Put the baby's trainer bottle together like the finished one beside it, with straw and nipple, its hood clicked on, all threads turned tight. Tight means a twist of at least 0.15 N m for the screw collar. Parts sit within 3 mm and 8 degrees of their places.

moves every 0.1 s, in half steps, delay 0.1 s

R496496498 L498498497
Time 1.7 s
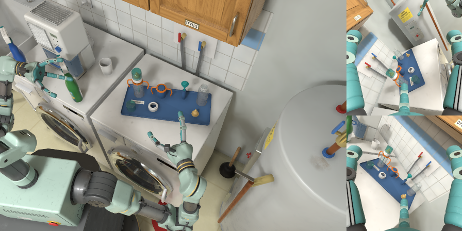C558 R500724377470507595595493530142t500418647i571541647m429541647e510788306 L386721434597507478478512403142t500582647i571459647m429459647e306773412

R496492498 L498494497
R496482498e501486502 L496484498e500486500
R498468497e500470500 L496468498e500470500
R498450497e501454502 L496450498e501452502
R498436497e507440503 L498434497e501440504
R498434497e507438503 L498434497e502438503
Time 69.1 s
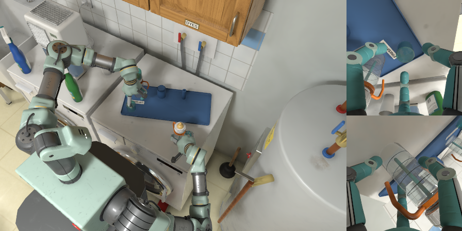C558 R512797405477567571478426563066t500450647i534516652m467512652e526783298 L450788455500600500481500402068t500542646i536479647m464480646e384704447

L477536513
hold
hold
hold
hold
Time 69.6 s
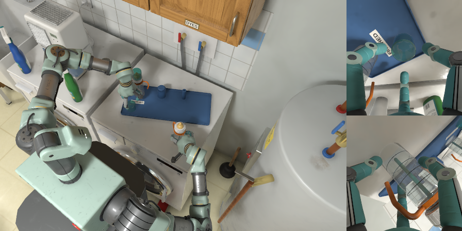C558 R512797405477567570478426563066t500450647i534516652m467512652e526783298 L446794458500600500485500401068t500542646i536479647m464480646e382707447

hold
hold
L502496496
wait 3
L501498498
hold
hold
L499512497
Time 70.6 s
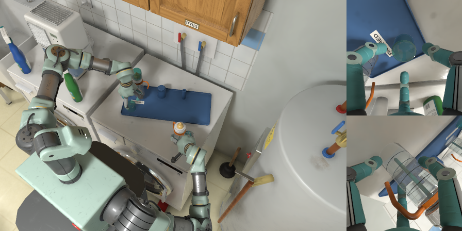C558 R512797405477567570478426563066t500450647i534516652m467512652e526783298 L447794458500600500484500401068t500542646i536479647m464480646e383707447

L501528498
L501540498498498499500
L501546498
L499540497
L499532497
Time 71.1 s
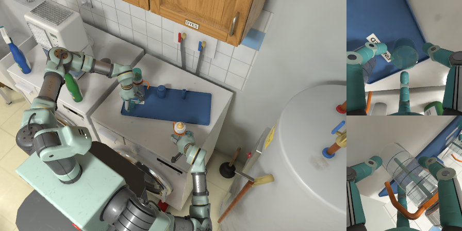C558 R512797405477567570478426563066t500450647i534516652m467512652e526783298 L447801458500600499485499401068t500542646i536479647m464480646e384711447

L499518497
hold
hold
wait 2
Lt500492500i493504500m507504500
Lt500488500i490506500m510505500
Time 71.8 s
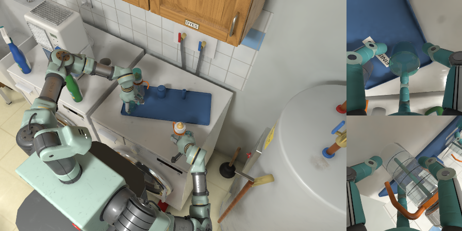C558 R512797405477567570478426563066t500450647i534516652m467512652e526783298 L447804457500600499485500401067t500542646i536479647m464480646e385713447

Lt500488500i489506500m510505500
Lt500497499i495503499m505502499
Lt500489496i485509494m516509494
Lt500478491i473516486m528516486
Lt500473488i467519480m533519481
